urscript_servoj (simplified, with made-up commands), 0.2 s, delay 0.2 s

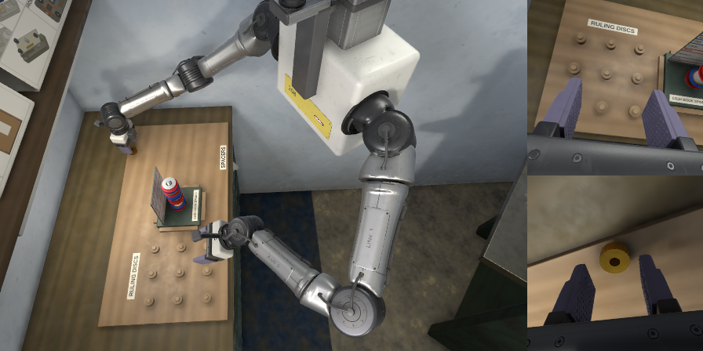R joints 32 34 -20 51 39 -79 -149, 544 -493 910, 0 0 -100, -63 -78 0, 49. L joints 59 44 -93 118 12 -52 -111, 500 106 1087, 67 -37 -64, -49 -87 0, 66. Torso joints 563. Base. Camera 528 494 2068, -27 -43 -86, -85 53 -1
right: servoj([0.5604, 0.5850, -0.3488, 0.8850, 0.6850, -1.3860, -2.5925])
right: rq_move(121)
left: servoj([1.0380, 0.7757, -1.6210, 2.0661, 0.2150, -0.9074, -1.9425])
left: rq_move(77)
set_torso([0.563])
set_base([0.000, 0.000, 0.0000])

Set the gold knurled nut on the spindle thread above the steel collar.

right: servoj([0.5814, 0.5570, -0.3600, 0.7904, 0.6772, -1.3242, -2.6263])
set_base([0.000, 0.000, 0.0001])
